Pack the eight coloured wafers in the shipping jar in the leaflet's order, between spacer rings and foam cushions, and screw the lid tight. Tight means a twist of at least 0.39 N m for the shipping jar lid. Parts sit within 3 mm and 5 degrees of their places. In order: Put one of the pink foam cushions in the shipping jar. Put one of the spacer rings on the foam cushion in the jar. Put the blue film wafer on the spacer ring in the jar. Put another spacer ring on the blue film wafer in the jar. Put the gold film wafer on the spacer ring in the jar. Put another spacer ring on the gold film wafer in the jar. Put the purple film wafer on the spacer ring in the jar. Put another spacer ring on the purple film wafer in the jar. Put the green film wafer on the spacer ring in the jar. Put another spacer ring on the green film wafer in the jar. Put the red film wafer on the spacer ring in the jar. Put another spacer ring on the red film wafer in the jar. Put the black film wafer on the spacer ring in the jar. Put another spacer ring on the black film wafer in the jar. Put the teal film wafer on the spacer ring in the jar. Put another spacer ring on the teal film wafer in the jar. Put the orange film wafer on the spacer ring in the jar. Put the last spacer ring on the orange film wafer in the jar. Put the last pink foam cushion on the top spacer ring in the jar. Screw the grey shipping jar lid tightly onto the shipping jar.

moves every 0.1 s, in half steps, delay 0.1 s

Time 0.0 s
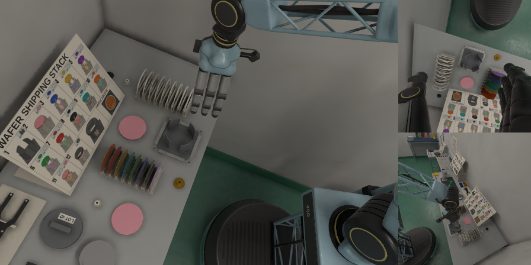C562 R538670376500600500490500400152t500408676i530590678m500590678r470590678e619548312

hold
R500496500
R500488500e500488500
R500476500e500476500
R500466500e500464500
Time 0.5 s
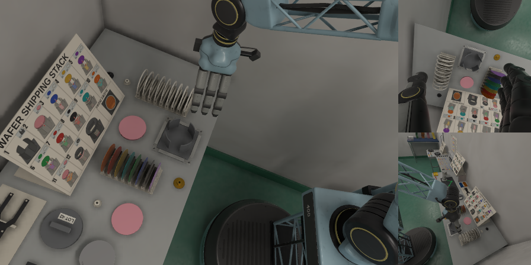C562 R538668376500600500490500400152t500408676i530590678m500590678r470590678e619547312

R500456500e502458499
R500446500e502454496
R502448499e502454496
R502454499e502456499
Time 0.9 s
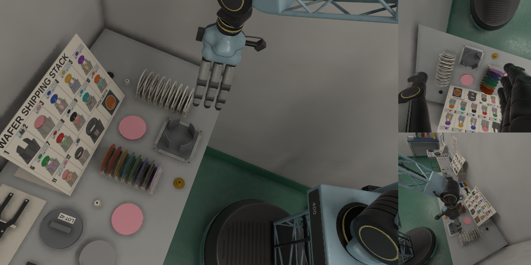C562 R538659376500600500490500400152t500408676i530590678m500590678r470590678e619539312

R500458500e501458502
R498458501e500458500
R500460500e498458501
R500458500e500456500
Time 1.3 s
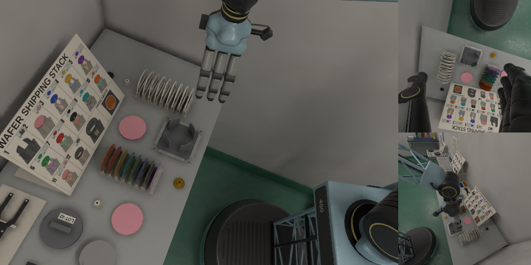C562 R538650376500600500490500400152t500408676i530590678m500590678r470590678e619530312

R500456500e500456500
R500454500e500456500
R500456500e500456500
R500456500e500456500
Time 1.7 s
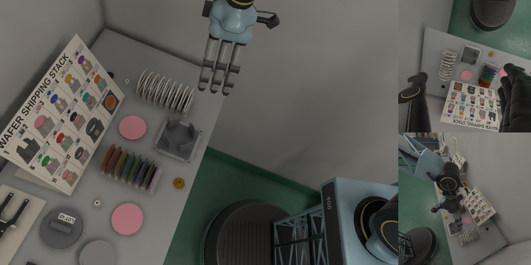C562 R538640376500600500490500400152t500408676i530590678m500590678r470590678e619521312

R500458500e500456500
R500458500e500456500
R500456500e500456500
R500456500e500456500
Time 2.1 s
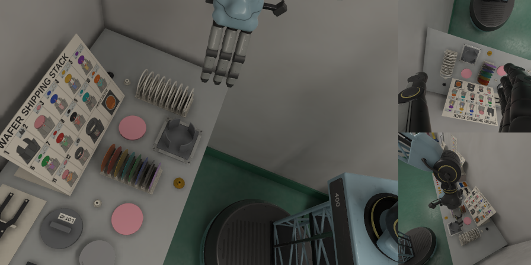C562 R538631376500600500490500400152t500408676i530590678m500590678r470590678e619511312

R500458500e500456500
R502464499e499458503
R500474500e498464504
R500486500e498478504
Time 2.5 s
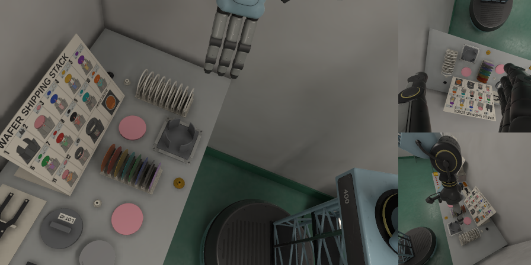C562 R538623376500600500490500400152t500408676i530590678m500590678r470590678e619502312

hold
hold
hold
hold
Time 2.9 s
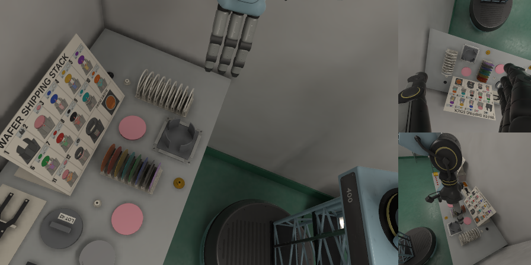C562 R538622376500600500490500400152t500408676i530590678m500590678r470590678e619500313

hold
Ri500503499r500503499
Ri500513494r500513494
Ri500520490r500520490
Ri500528483r500528483
Ri500522485r500522485
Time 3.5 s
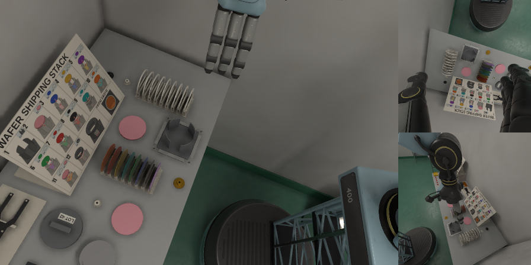C562 R538622376500600500490500400152t500408676i530601673m500590678r470601673e619500312

Ri500512491r500512491
Ri500506495r500506495
Ri500503497r500503497
hold
R499500498t500504500m500497500
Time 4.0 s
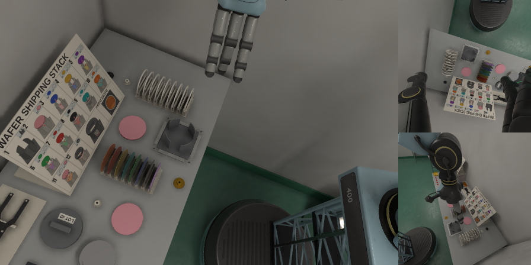C562 R538622376500600500490500400152t500407676i530622659m500590678r470622659e619500312

R497500495500498500500t500507500m500493500
R493500486500496500500t500510500m500490500
R488498479500494500500t500510500m500490500
R483498468500492500500t500510499m500490499
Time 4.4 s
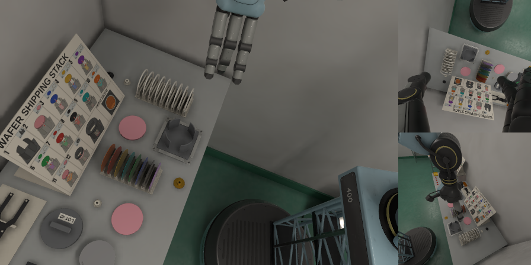C562 R537622374500600500492500400142t500416676i530621660m500581679r470621660e618500312

R479498461500490500500t500508499m500490499
R472504451500490500500t500507500m500496500
R466508443500488500500t500506500m500496500
R461522435500488500500t500498500m500497500
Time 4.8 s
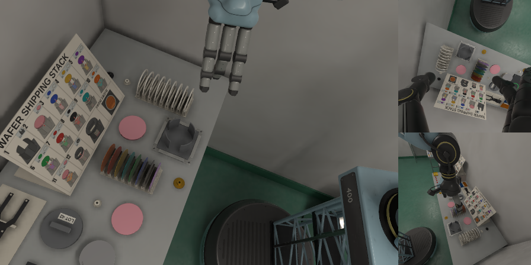C562 R532623366500600500499500400123t500425676i530621660m500571678r470621660e618499310

R456536428500486500500t500498501i500502498m500490501r500502498
R453556421500486500500t500499500i500504496m500498500r500504496
R450570416500486500500t500504500i500504496r500504496
R448590412500488500500t500506499
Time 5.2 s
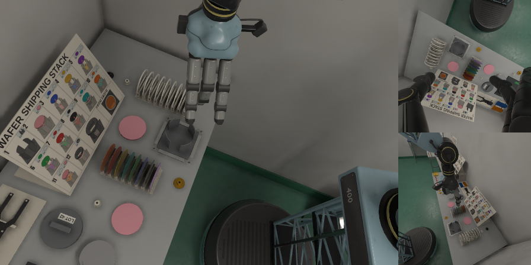C562 R522632350501600500509500400117t500425677i530620661m500565678r470620661e613500309

R446604413499488503500t500503500i500504496m500497500r500504496
R448622412498486501500t500505501i500501499m500491501r500501499
R449636411498486501500t500501500i500505496m500501500r500505496
R448644412501486502500i500503497r500503497
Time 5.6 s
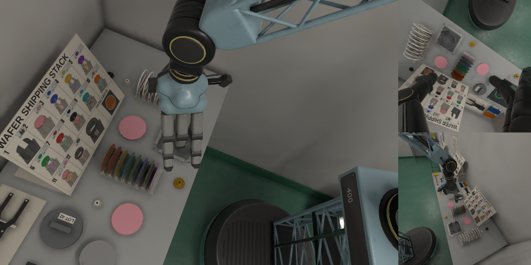C562 R511654332501600500518500402109t500430677i530619662m500562679r470619662e598507313

R448646412501488502500i500505496r500505496
R449644414499488503500i500505496r500505496
R451646417499486503500
R454646422499486503500i500503497r500503497
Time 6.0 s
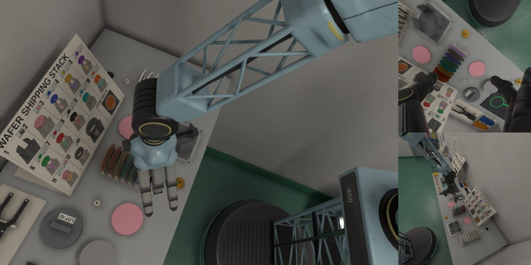C562 R500685314501600500527500404114t500430676i530623659m500567678r470623659e574521314

R456646428499486503500
R463640438499488503500
R470630448501488502500
R474614458502488503500
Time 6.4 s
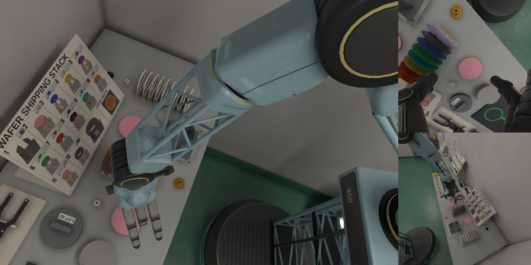C562 R492715300501600499536499407113t500430676i530624657m500567678r470624657e551542310

R477600467501490504500
R484582477499494503500
R491564487501496502500
R493544493
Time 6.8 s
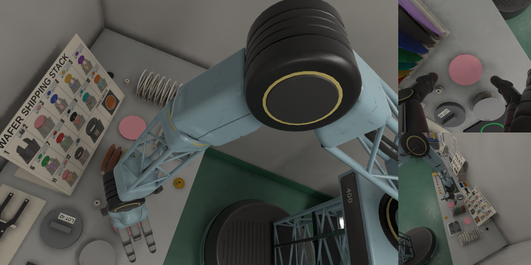C562 R488734293501600500542499409113t500430676i530624657m500567678r470624657e538559305

R497528495499498503500
R500514500
hold
R500500500
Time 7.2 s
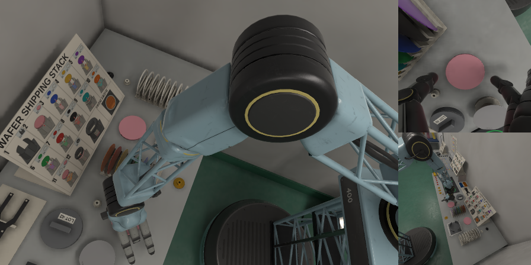C562 R488740292500600500543500410113t500430676i530624657m500567678r470624657e535565303

hold
hold
R500502500
R501506497
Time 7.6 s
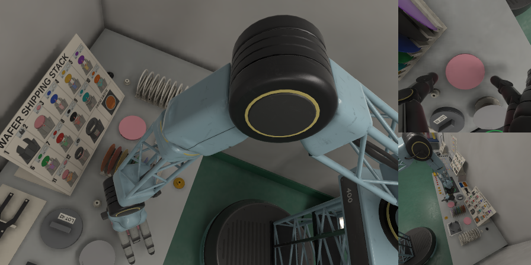C562 R487740292500600500543500410113t500430676i530624657m500567678r470624657e535565303

R501510497499500498500
R501512497
R501512497
R501512494
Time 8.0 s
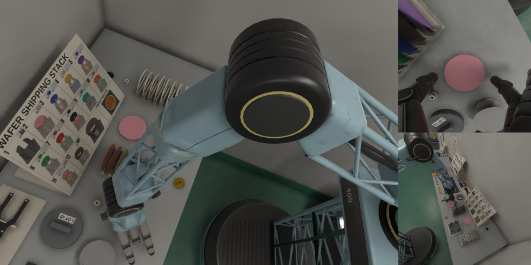C562 R487742292501600499543499410113t500430676i530624657m500567678r470624657e535567303

R502510496
R502512499e495508493
R500512500e495510496
R500512500e496510498
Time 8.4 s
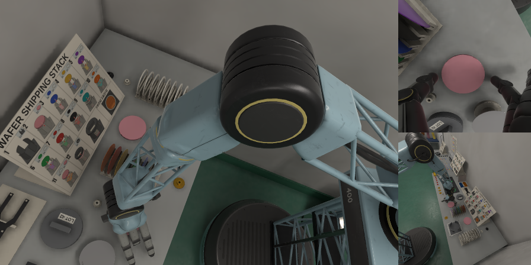C562 R488744291501600499543499410113t500430676i530624657m500567678r470624657e533569302

R498510501e497508499
R501510502e496510498
R500512500e494510499
R500500500
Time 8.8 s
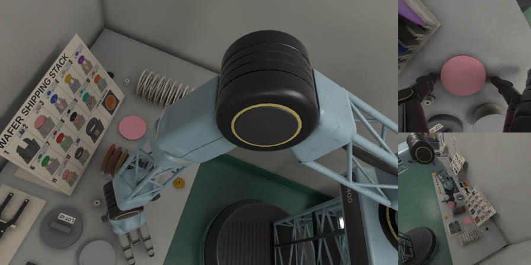C562 R488746291500600499543499410114t500430676i530624657m500568678r470624657e533570302

hold
hold
hold
hold
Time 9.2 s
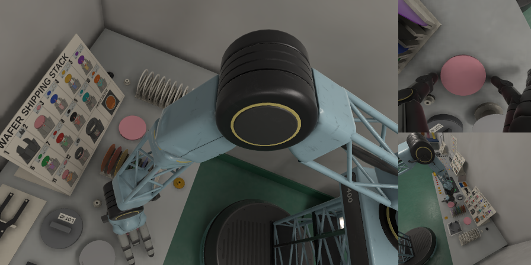C562 R488746291500600499543499410114t500430676i530624657m500568678r470624657e533570302

hold
R501502502t500502500m500497500
R500504500t500506500m500494500
Rt500509500m500490500
Rt500512500m500488500
Rm500487500
R503506501m500487500
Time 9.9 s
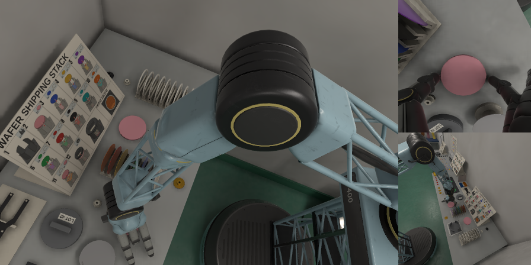C562 R487746291500600499543499410101t500436676i530624657m500560678r470624657e533570302

Rt500507500m500494501
Rt500498501i500499501r500499501
Rt500501501i500494505m500491501r500494505
R501504502i500493506m500490500r500493506
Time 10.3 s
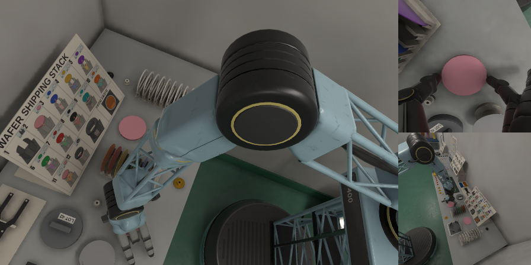C562 R488746291500600499543499410096t500438676i530624657m500557678r470624657e533570302

R501492502t500506500i500492506m500488500r500492506
R501474502501502502500i500492506r500492506
R505446507501510502500t500508500i500492506m500489500r500492506
R508422516500522500500i500492505r500492505
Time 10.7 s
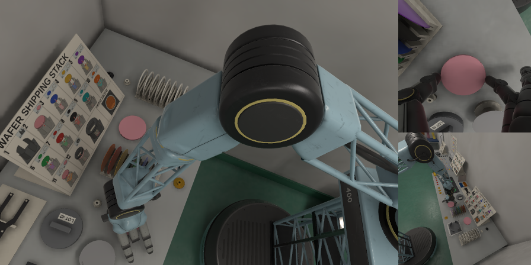C562 R488742291500600499542500409094t500437676i530614665m500555678r470614665e534568302

R520408537500546500500i500492505r500492505
R531404559499568498500t500507500i500492505r500492505
R542408580499586498500i500492505r500492505
R553418599499594498500i500492505r500492505
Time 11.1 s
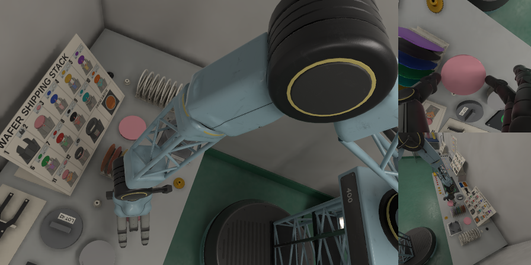C562 R492724300499600500505500400094t500437676i530605671m500555678r470605671e542552304

R562442620499596498500
R567466631499598498500
R571486636499598498500
R572496635501598497500e528492544
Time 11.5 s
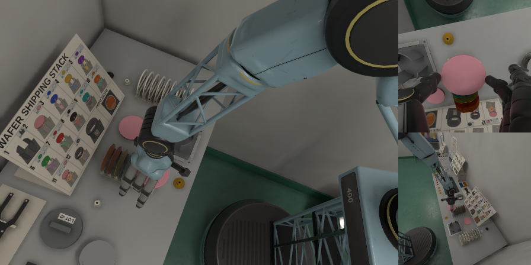C562 R506713325499600499439499421094t500438676i530598675m500555678r470598675e554539312

R571500633501596497500e525498544
R567502626499596498500e522502546
R560504614500596500500
R551512596502592499500
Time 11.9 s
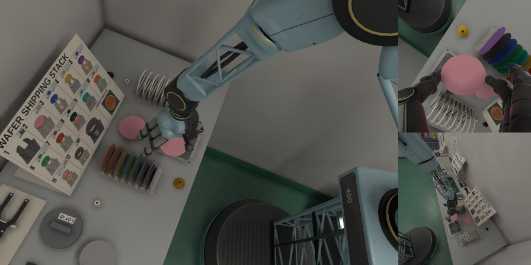C562 R520713352500600499402499480094t500438676i530598675m500555678r470598675e560538322

R538528571501576497500
R525544548502556499500
R514546527502532499500
R505534511500514500500
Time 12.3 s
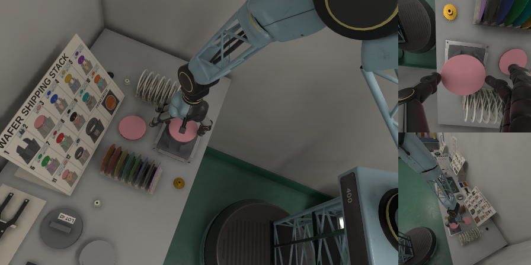C562 R528719365500600500405500531094t500438676i530598675m500555678r470598675e559543329

R503518501
R502506499
hold
hold
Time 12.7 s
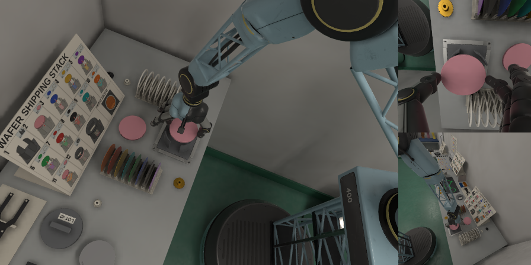C562 R528723366500600499406501534094t500438676i530598675m500555678r470598675e558547331

hold
R493500500
R486502500
R488504501
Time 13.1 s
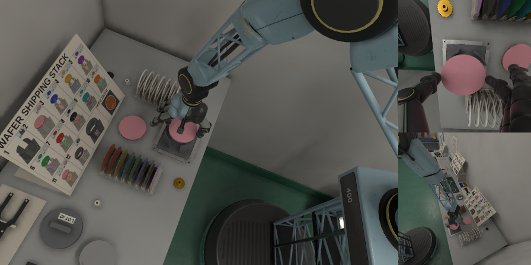C562 R527723366500600499406500534094t500438676i530598675m500555678r470598675e557547331

R496506501
R500510500
R500516500
R500524500
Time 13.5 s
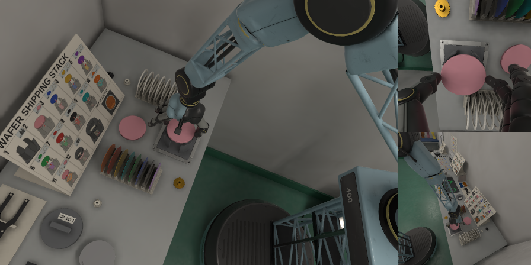C562 R526725366500600499406501533094t500438676i530598675m500555678r470598675e556549331

R500532500
R502542499
R500548500501500502500
R500548500t500507500m500491499
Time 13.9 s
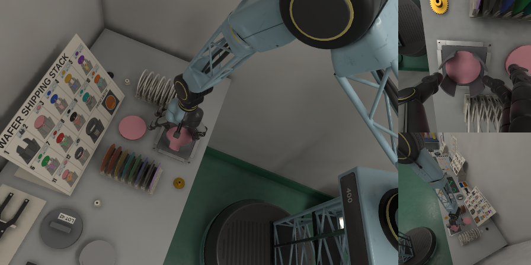C562 R526732366500600499406501534080t500442676i530598675m500546678r470598675e554554334

R500544500t500506500m500493499
R502532499t500499499i500527481m500505500r500527481
R500514500t500501500
Rt500504500i500518488m500506501r500518488
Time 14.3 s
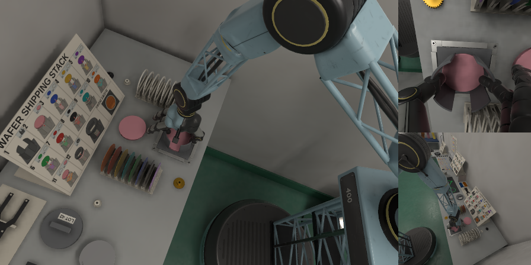C562 R526740366500600500406500534074t500446676i530611668m500543678r470611668e552561337

Rt500504500i500508494m500503500r500508494
R500494500t500499500m500505500
R500480500t500494500m500508500
R500456500t500490500m500510500
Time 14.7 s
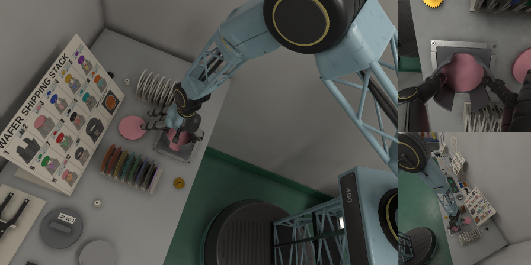C562 R526739366500600500406500534078t500448676i530624658m500550678r470624658e552561337

R502424499t500489500m500511500
R500402500502500499500t500488500m500512500
R500394500501504497500t500490500m500509500
R500408500499506496500
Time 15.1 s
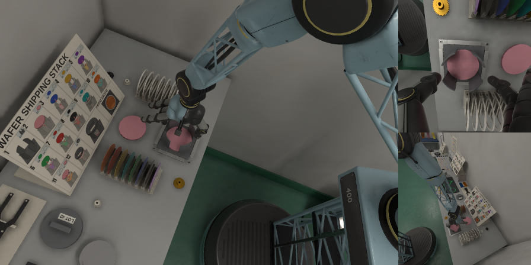C562 R526723366500600501406499534104t500436676i530624658m500563678r470624658e556550332

R501438504501510494500
R501468509503514493500
R500488510505520489500
R501498512508524490500
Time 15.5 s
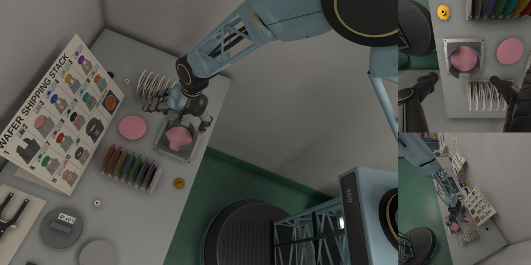C562 R526711367503600502409502542111t500432676i530624658m500566678r470624658e559540323

R499502513512526489500
R501502516514528493500
R502500518517530493500
R506500520519530496500
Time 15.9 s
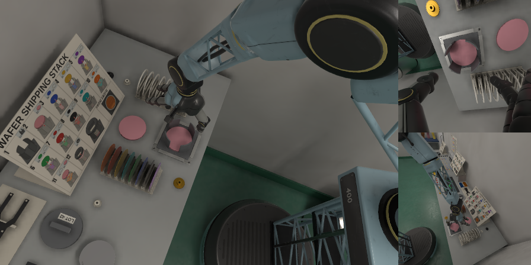C562 R527712371510599508419503559111t500431676i530624658m500566678r470624658e551544313

R505500521523528501500
R506500523525528505500
R508500526524528508500
R506500527524528510500
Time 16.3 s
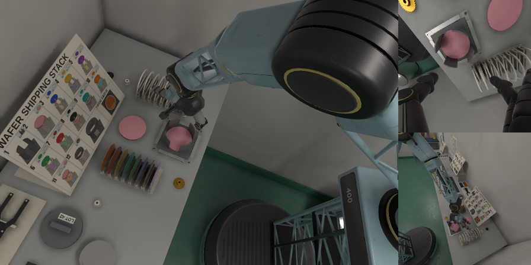C562 R528711376512597521434492575111t500431676i530624658m500566678r470624658e545548302

R508500529523528516500
R509502528523526520500
R512502528521526524500
R512500528519524528500
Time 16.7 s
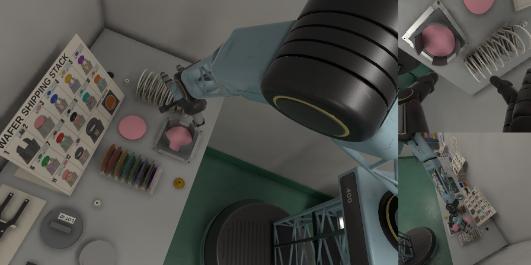C562 R530712382506594535452472583111t500431676i530623658m500566678r470624658e542550297

R512500528515524533500
R515500529513522533500
R511500527507518532500e558468603
R507500522504514531500e560476602
